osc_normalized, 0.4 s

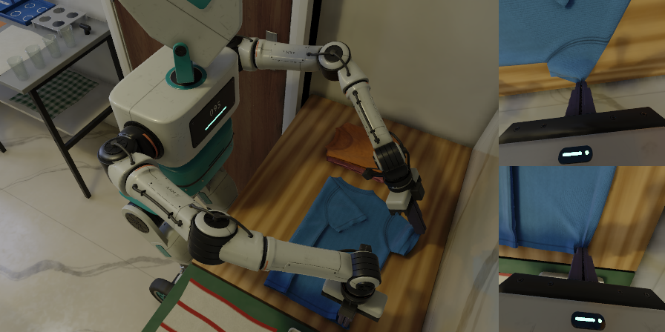R 634 -210 26, 4 0 -100, 100 1 4, 2. L 722 109 65, 55 0 -83, -1 100 0, 2. Base. Camera 607 -618 1013, -32 56 -77, 87 50 -1

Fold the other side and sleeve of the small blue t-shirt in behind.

[-0.056, -0.002, 0.049, -0.007, -0.103, 0.000, 1.00, -0.156, 0.003, 0.160, 0.000, 0.000, 0.000, 0.92, 0.000, 0.000, 0.000]
